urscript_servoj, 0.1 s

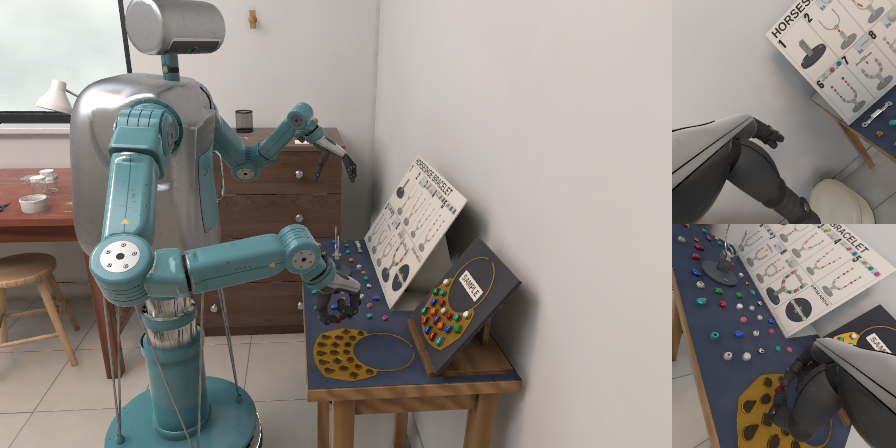R joints 4 56 -2 108 66 -59 -16, 443 -369 40, 0 0 -100, 87 50 0, 1, tips 18 34 106, 18 57 108, 7 44 64. L joints 30 34 -10 126 30 -101 27, 479 279 158, 0 0 -100, -100 0 0, 96, tips 15 12 123, 21 -106 124, 4 -106 125. Torso joints 300. Base. Camera 360 -1212 581, 8 93 -36, 100 -8 2
servoj([0.0731, 0.9746, -0.0378, 1.8841, 1.1446, -1.0356, -0.2769]) # right
rq_move(251) # right
set_thumb([0.018, 0.034, 0.106]) # right
set_index([0.018, 0.057, 0.108]) # right
set_middle([0.007, 0.044, 0.064]) # right
servoj([0.5209, 0.5987, -0.1672, 2.1994, 0.5288, -1.7631, 0.4681]) # left
rq_move(0) # left
set_thumb([0.015, 0.012, 0.123]) # left
set_index([0.021, -0.106, 0.124]) # left
set_middle([0.004, -0.106, 0.125]) # left
set_torso([0.300])
set_base([0.000, 0.000, 0.0000])

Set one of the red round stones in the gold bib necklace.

servoj([0.1034, 1.0043, -0.0121, 1.7065, 1.2825, -1.0186, -0.4716]) # right
rq_move(255) # right
set_thumb([0.018, 0.039, 0.103]) # right
set_index([0.019, 0.052, 0.105]) # right
set_middle([0.007, 0.044, 0.063]) # right
servoj([0.5231, 0.5989, -0.1674, 2.1997, 0.5293, -1.7654, 0.4683]) # left
set_base([0.000, 0.000, -0.0001])
